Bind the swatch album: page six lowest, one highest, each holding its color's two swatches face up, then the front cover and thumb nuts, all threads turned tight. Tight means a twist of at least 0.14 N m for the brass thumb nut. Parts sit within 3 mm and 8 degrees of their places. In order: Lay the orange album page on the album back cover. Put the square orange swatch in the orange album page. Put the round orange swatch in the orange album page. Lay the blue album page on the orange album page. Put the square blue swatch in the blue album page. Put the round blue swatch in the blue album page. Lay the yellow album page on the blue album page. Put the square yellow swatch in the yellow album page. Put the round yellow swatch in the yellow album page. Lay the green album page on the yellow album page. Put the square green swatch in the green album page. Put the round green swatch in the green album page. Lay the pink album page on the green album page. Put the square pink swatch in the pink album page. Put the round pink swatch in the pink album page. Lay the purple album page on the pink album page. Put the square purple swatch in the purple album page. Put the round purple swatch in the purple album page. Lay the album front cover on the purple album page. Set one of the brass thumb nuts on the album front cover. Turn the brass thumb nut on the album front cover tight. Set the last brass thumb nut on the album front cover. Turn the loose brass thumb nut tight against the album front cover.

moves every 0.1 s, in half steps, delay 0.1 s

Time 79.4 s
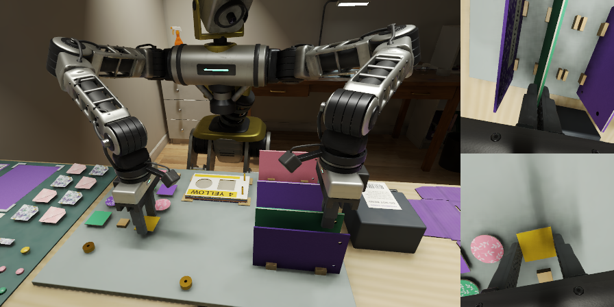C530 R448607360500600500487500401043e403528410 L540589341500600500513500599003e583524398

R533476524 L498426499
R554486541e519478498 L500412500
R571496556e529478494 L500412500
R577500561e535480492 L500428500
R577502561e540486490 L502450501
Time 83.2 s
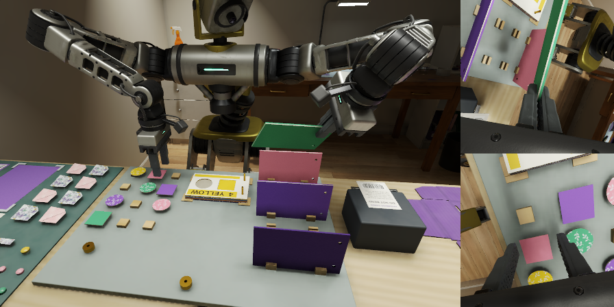C530 R440604409501600500487500401053e379517432 L545564384475577559494438578003e598523412

R418508523e424560581 L501498521517494506500
R436514518e443560568
R462516511e468544540
R485516504e490522511
Re498508499
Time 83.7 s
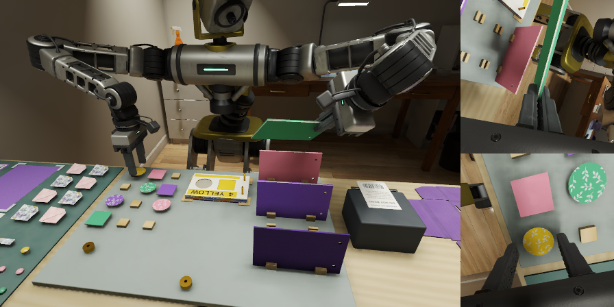C530 R426608414500600500488500401053e365530447 L545564386471572564493432573003e599525412

R500502500
R498500499
hold
hold
R501506498
R501510498
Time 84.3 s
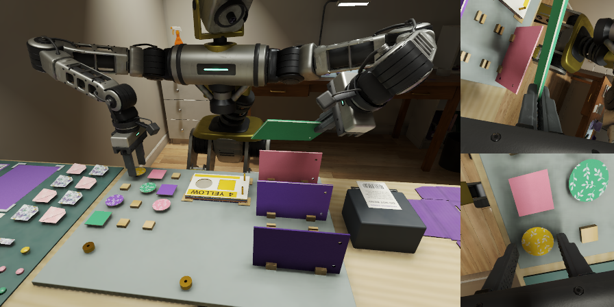C530 R426608414500600500487500401053e365531447 L545564386471572564493432573003e599525412

R500510500
hold
R500502500
R500500500500500500482
R500500500
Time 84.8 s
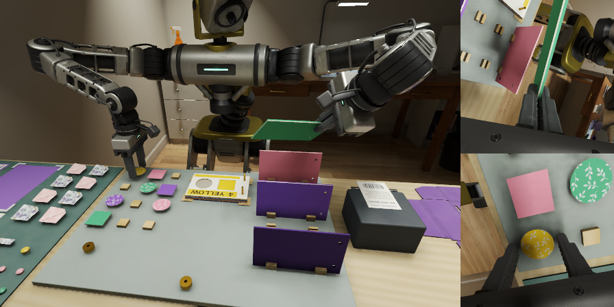C530 R426610414500600500487500401053e366531446 L545564386472572563493432573003e599525412

hold
hold
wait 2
R500492500
R503482499
R518476495
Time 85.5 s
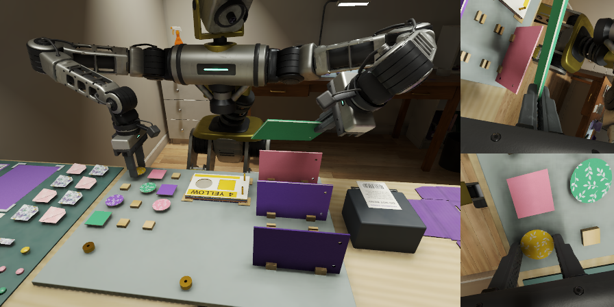C530 R426608413500600500487500401043e366531447 L545564386472572564493432573003e599525412

R536478489
R561486478
R583496471e562476412
R591502468
R591502468 L500500500
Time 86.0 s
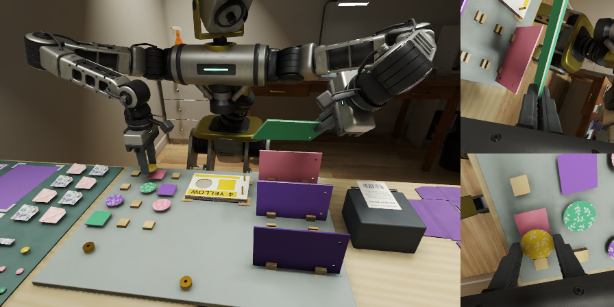C530 R441604408500600500487500401043e379526428 L545564386472572563493432573003e599525412

R590500470
R590500470e583496438
R590502470e584498445
R588502469e582506453
R572506475e570510465
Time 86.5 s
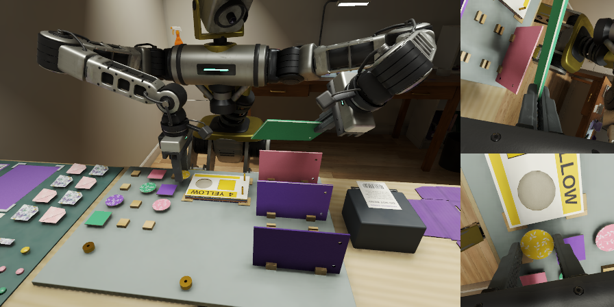C530 R468605398500600500487500401043e402525411 L545564386472572563493432573003e599525412

R555510482e551514476
R532512489e531510486
R512510494
R501506498
hold
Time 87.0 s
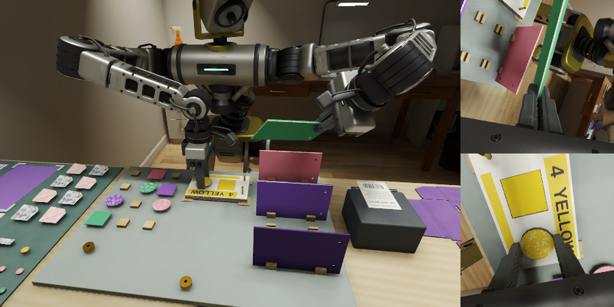C530 R476607395500600500487500401043e410528407 L545564386472572563493432573003e599525412

hold
R500500500
hold
hold
R500500500500500500510
R500500500500500500507
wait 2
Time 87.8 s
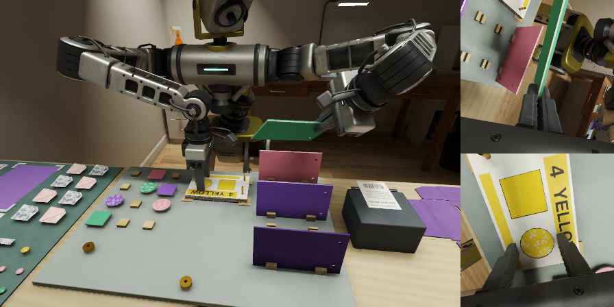C530 R476608395500600500487500401050e410528407 L545564386471572564493432573003e599525412

hold
hold
R500486500 L499500502512494503500
R500468500500498500540 L496500505526490506500
R499444502500490500540 L493500505531488508500
R500420504500480500540 L488500507531488510500
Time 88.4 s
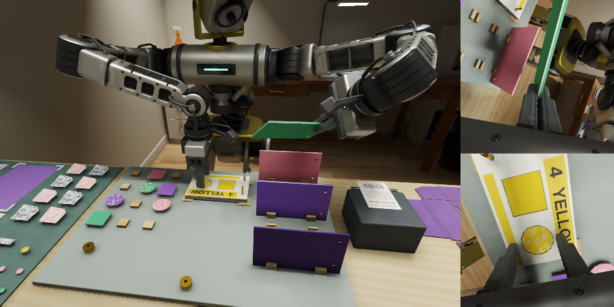C530 R476601396500600500491500400090e408525408 L544564387465560572492422561003e598527411

R500406504500470500520e491456518 L485500508529488509500
R502404505502464501500e493456519 L482500509530488508500
R500404504502462501500e496462518 L475498510530488508500
R500404504500462500500e499466517 L466498515530488508500
R502402505500462500500e501468516 L447498523529488509500
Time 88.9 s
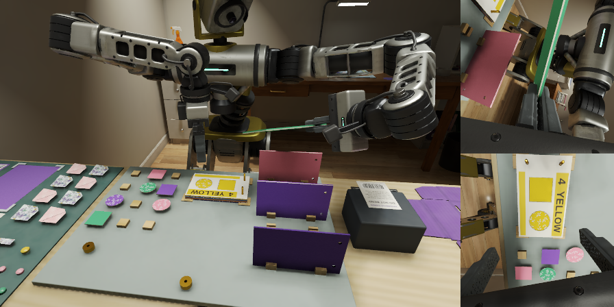C530 R477577397500600500520500402110e406513413 L539563389453537580492408539003e597531408

R510406507500462500500e510470511 L427498532529488509500
R533428514500460500500e533474500 L411500537530488508500
R557456520500462500500e555480491 L403500540530488508500
R567490521500468500500e562494485 L407502538529488509500
R563516517500476500500e559504484 L416504533527488508500
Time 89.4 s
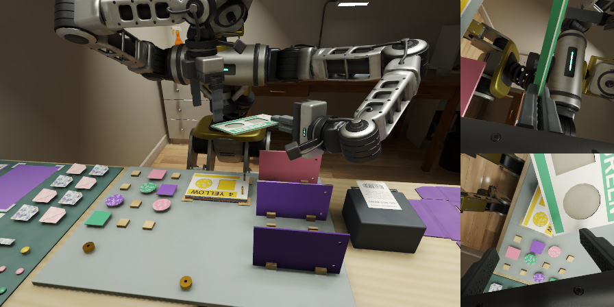C530 R487558401500600500556500417110e416508413 L514563400442507581498400508003e593534404

R543524512500486500500 L437504525518492504500
R522520506 L461504517
R507512503 L480502508
hold
hold
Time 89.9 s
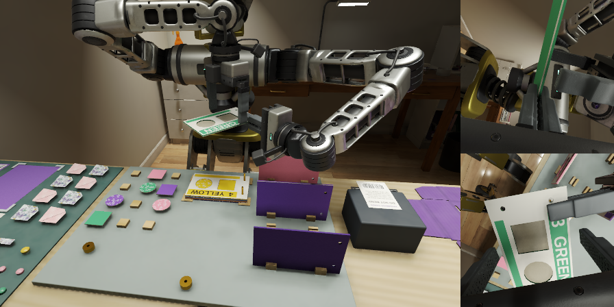C530 R494562403500600500561500421110e422509411 L504564404439500579499400500003e591536401

hold
hold
R498502504500506500500
R498504508501510498500
R497508505501508498500
R499512502
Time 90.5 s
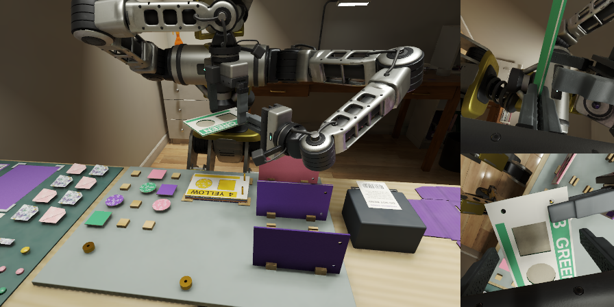C530 R493563404501600500557500418110e421509411 L504564404439500579499400500003e591536401

R500512500
R500508500
R500504500
hold
R500500500500500500476
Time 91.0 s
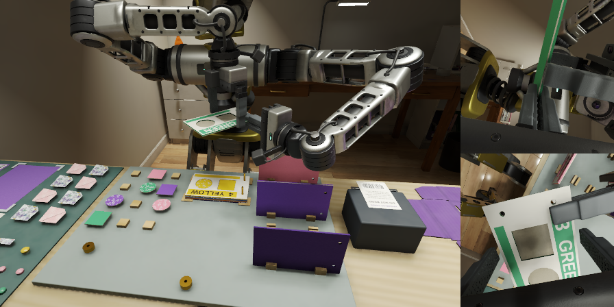C530 R493565404501600500557500418110e421510411 L504564404439500579499400500003e591536401

hold
hold
hold
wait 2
L500500500500500500519
hold
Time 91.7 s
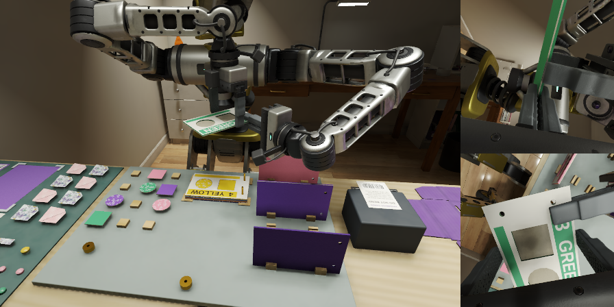C530 R493565404501600501557500418099e421510411 L504564404439500579499400500021e591536401

hold
hold
R499500502 L516500481
R495500506 L540500448e494498495
R490512502500508500500 L557500441492502498500e496490498
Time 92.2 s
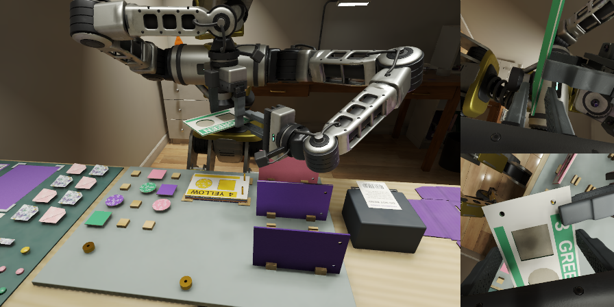C530 R492565405501600500556500417099e420510411 L510564397439501579499400500022e590536401

R485536486500524500500 L557500465478508494500
R478560472500534500500 L556500485469514492500
R474578461500538500500e482528491 L557498487465514490500
R481590460500538500500e493532488 L558498486465514490500
R498594463499538502500e511540481 L560498486467516491500
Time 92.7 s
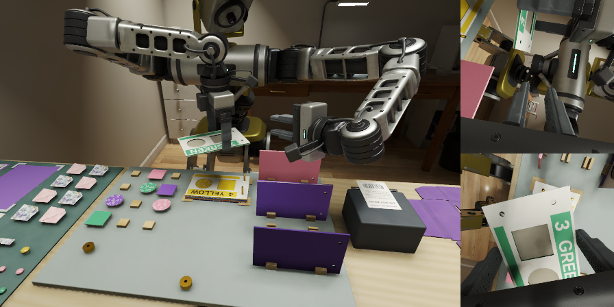C530 R487585396501600500526500403099e417516409 L526564392450530581493405531022e593531404

R513588473499538502500e525538481 L560498486467514491500
R521576484500538500500e532530484 L561498485465514490500
R518554491500538500500 L556496485465514490500
R508532497500538500500 L551498487465514490500
R503516499498528499500 L542500487467514491500
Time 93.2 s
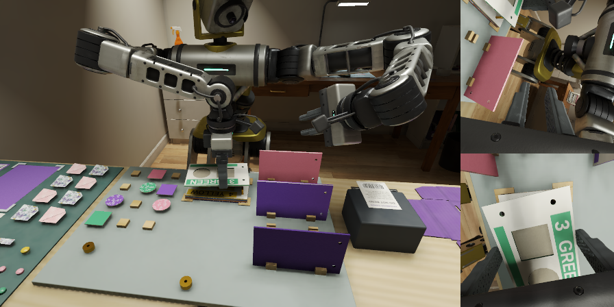C530 R491600392500600501493501400099e423524405 L540563388463557573491419558022e597527410

R502506501498512499500 L531502490467516491500
L517502493474512494500
L506502496488504497500
hold
L500500500500500500500
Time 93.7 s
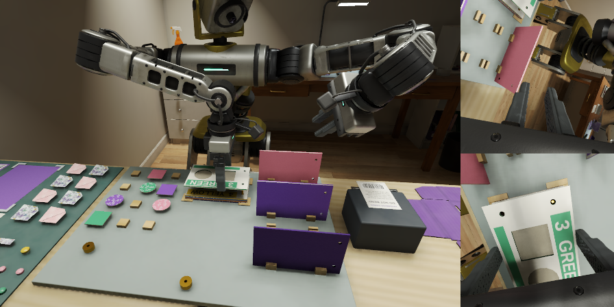C530 R491601393501600500488500401099e423524405 L545564386471571564493432573022e599525412

hold
R500502500
R498508499502500501500
R498514499
R500518500
R500520500
R500520500
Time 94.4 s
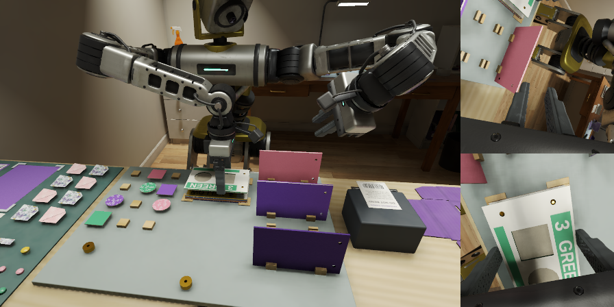C530 R491605392500600501488501401099e424527404 L545564386471571564493432573022e599525412

R500516500
R500510500
R500506500
hold
hold
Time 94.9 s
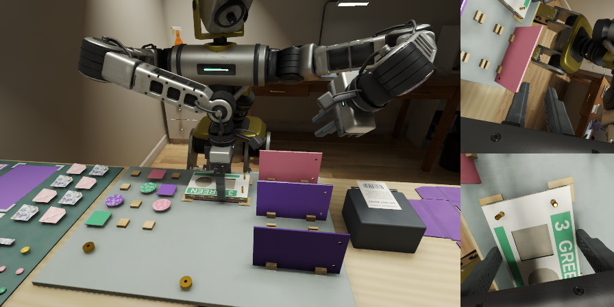C530 R491608392500600501488501401099e424528404 L545564386471571564493432573022e599525412

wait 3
R500498500500500500510
R500498500500500500509
R500500500
hold
R500500500 L500500500498500499500
